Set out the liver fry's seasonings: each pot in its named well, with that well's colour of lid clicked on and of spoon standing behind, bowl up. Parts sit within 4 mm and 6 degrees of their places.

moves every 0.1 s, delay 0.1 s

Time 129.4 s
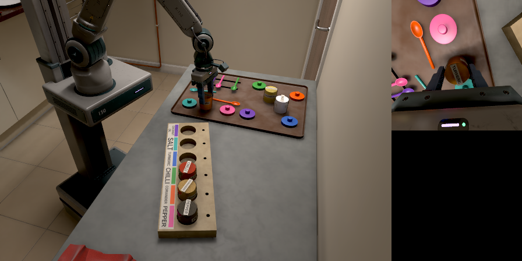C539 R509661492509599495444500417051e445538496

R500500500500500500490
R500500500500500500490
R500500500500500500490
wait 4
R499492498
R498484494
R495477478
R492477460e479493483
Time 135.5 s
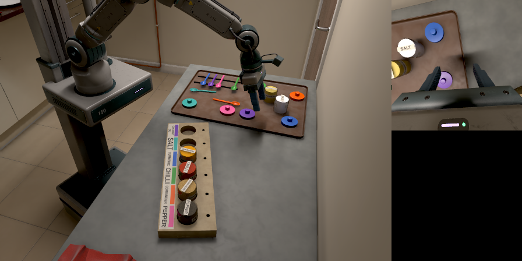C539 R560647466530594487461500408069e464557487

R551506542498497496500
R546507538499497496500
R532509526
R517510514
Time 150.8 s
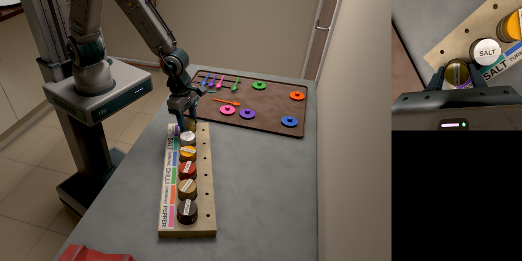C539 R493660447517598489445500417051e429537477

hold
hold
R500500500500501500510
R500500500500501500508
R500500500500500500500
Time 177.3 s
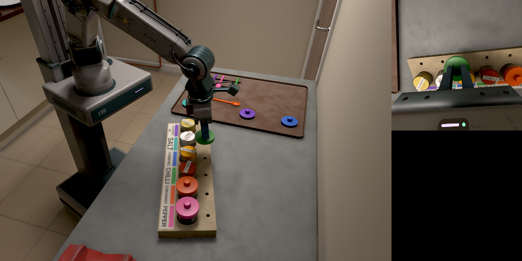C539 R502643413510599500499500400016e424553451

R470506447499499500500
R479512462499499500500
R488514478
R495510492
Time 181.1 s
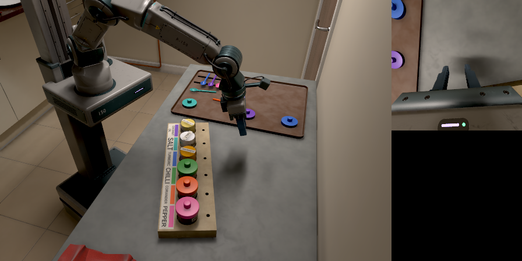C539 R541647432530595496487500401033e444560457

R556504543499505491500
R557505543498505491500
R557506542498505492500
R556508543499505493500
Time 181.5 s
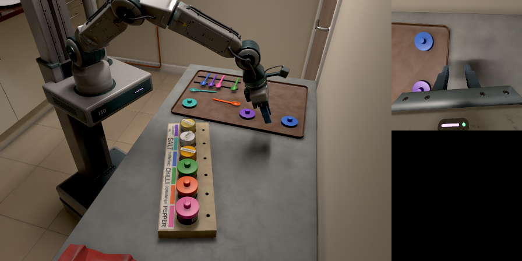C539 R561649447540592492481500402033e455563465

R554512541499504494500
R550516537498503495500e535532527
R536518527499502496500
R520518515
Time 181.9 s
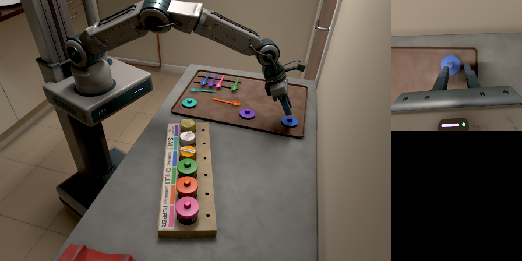C539 R584655464546588489476500403033e473576478

R507511504
hold
hold
hold
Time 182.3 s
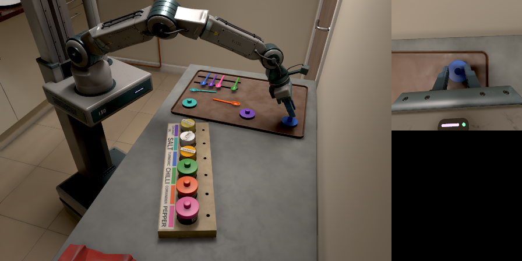C539 R586658465547588489475500403033e475579479

hold
R500506500
R499511499
R499516499
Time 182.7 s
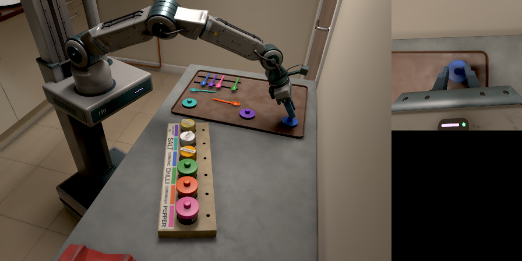C539 R586659465547588489475501403033e475579479

R499514499
R500511500
R500506500
hold
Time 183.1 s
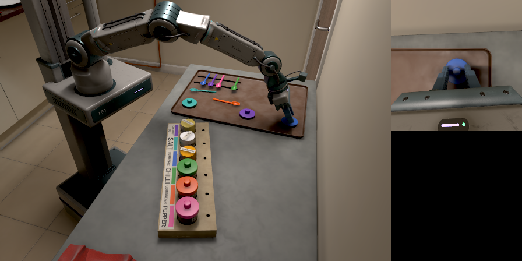C539 R586664465547588489475501403033e476581479

hold
R500500500499500500467
hold
hold
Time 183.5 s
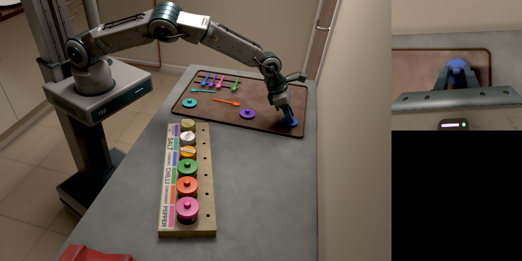C539 R586665465547587488475500403016e477582479

hold
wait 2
R498492499
R494483497
R479474488500499500500
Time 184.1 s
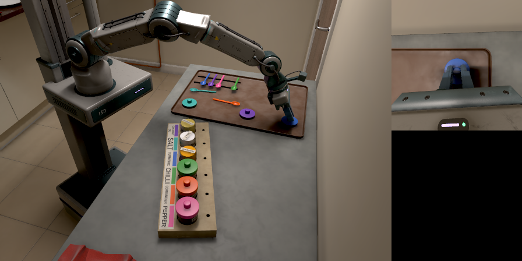C539 R585662464547587488475500403016e475579479

R464473479501498500500
R451476472501497500500
R446482470501496500500
R444486468500495501500
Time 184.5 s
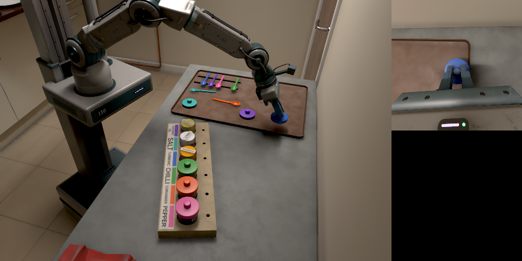C539 R567652455548587490479500402016e461563471

R443488468500495501500
R443490468500495500500
R443491468500494500500e449483471
R444491467501494500500
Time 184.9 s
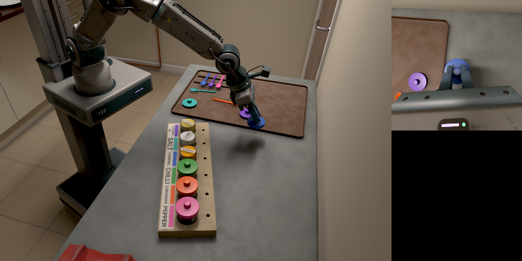C539 R544648442548587493486499401016e441553461

R444490467501494501500
R444491468501494501500
R443491468500495500500
R443493467500495500500
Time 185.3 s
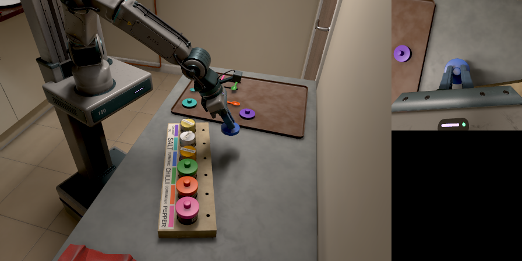C539 R521644428548588497494500400016e419550452

R444494467500496500500
R446499468501496500500
R450504471500497500500
R464510479500498500500e469510488
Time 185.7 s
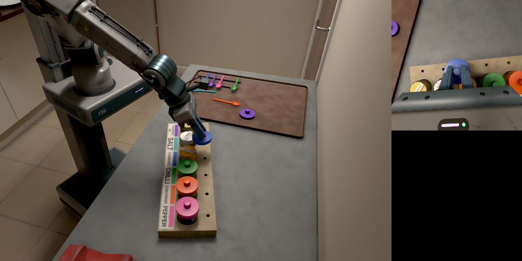C539 R498643416548588499500499400016e399551446

R480514489
R493510496
R498504499
hold
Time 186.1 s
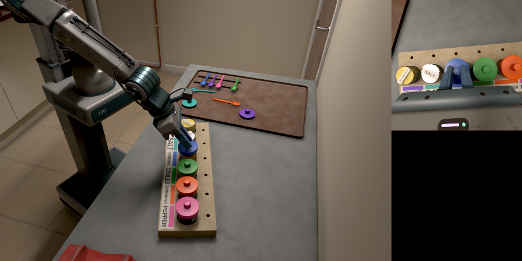C539 R493647413548588500500500400016e395553444

hold
R500501500
R500503500
R500506501
R500509500
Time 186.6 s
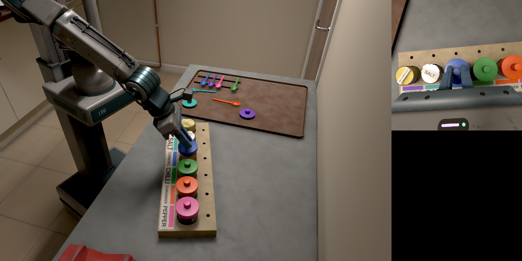C539 R493648413548588500500499400016e395554444

R500509500
R500510500
R500510500
R500513500
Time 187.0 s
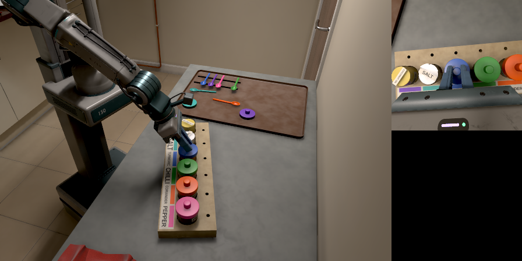C539 R493651413549587499500499400016e396555443

hold
hold
R500506500
R500501500501500502514
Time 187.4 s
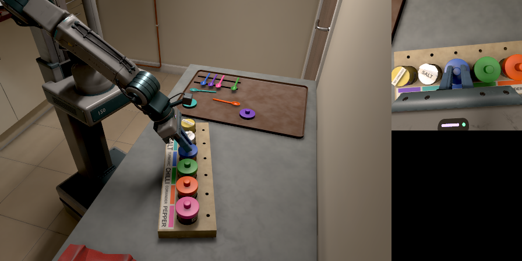C539 R493651413549587499500499400016e396555442

R500500500
hold
hold
R500498500
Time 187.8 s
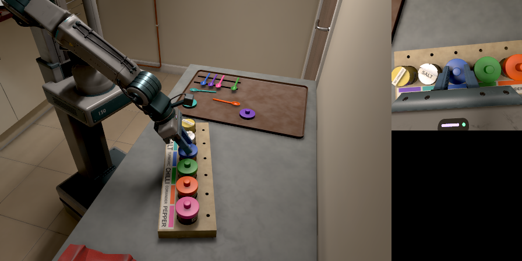C539 R493651413548588500500500400030e396555443

R500491501
R500482505
R500479521500501502500
R499482540500502505503
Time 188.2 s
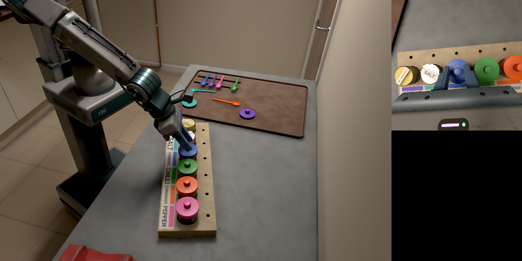C539 R493648413548588500500500400030e395553444

R500491558500502509500
R499501566500503511500
R499509569501504513500
R499512570501505514500
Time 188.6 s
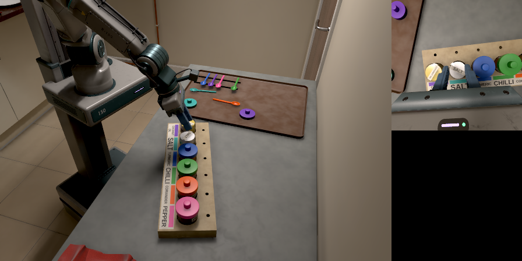C539 R493644434538592499497500400033e402540459

R499514570501505515500e535487535
R499515569501505515500e533493530
R498515568501505514500e532497524
R499515568501505513500
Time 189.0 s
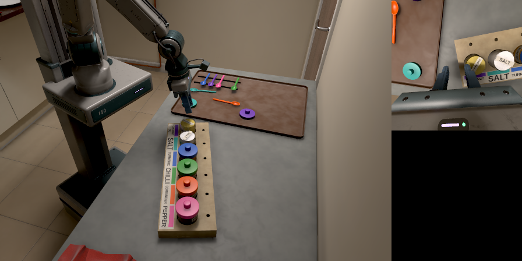C539 R493650466517599498489500401033e420534477

R499516567502504511500
R499518562502503509500
R499516547501502506500
R500513530
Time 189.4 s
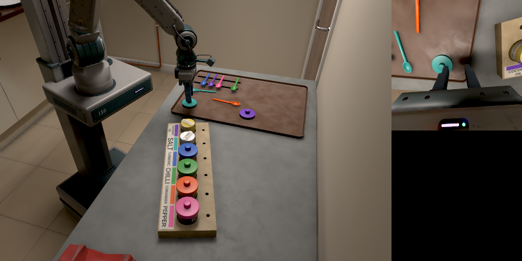C539 R493657492503600499484500401033e432535483

R500508513501500501500
hold
R500500500
R500500500500500500500
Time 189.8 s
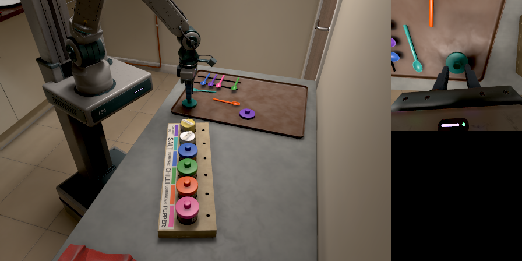C539 R493660497501600500484500401033e435536484

hold
R500501500
R499506500
R499511500
R500515499
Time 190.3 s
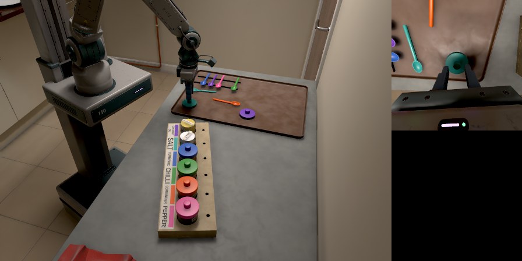C539 R493661497501600500484500401033e436537483

R500514499
R500510500
R499506500
hold
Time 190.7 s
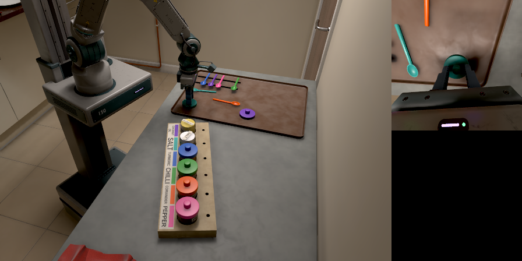C539 R493666497501600500484500401033e439539482

R500501500
hold
R501500500500500500467
hold
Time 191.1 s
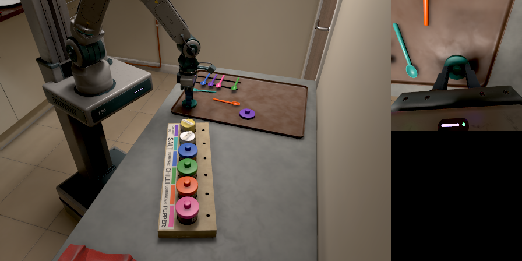C539 R493667497501600500484500401031e440539482

hold
hold
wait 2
R499490499
R499480495
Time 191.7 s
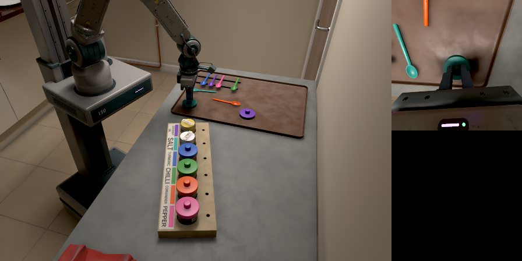C539 R493666497501600500484500401016e440539482

R499471482500499500500
R500469466500498500500
R500471449500496500500e472495483
R500475439500495500500
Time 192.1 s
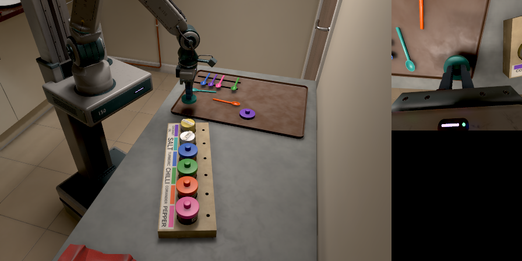C539 R493653485501600500487500401016e428535480

R500481433500494500500
R500485432500494500500
R500488431500495500500
R500490431500495500500
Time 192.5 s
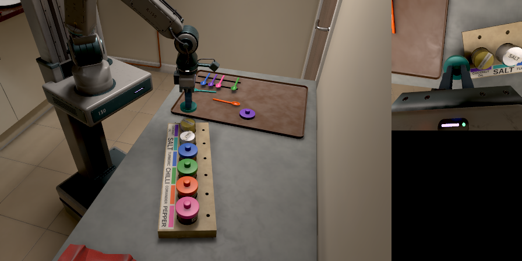C539 R492646457501600500495500400016e421537470

R500495433500495500500
R500500438499496500500e496520470
R500508455499497500500e499518475
R500512473
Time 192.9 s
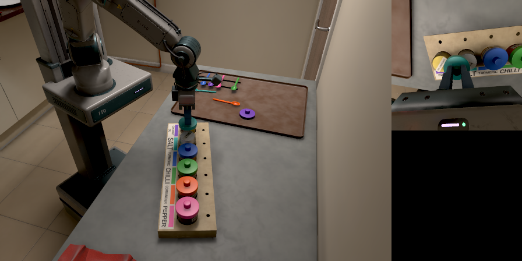C539 R492646433501600500500500400016e419545458

R500509490
hold
hold
R500500500
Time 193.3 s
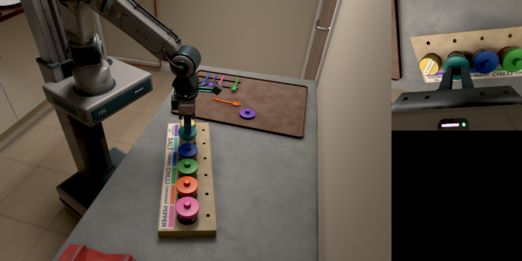C539 R492649430501600499501499400016e420546456

hold
R500502500
R500503501
R500506501
R500508500
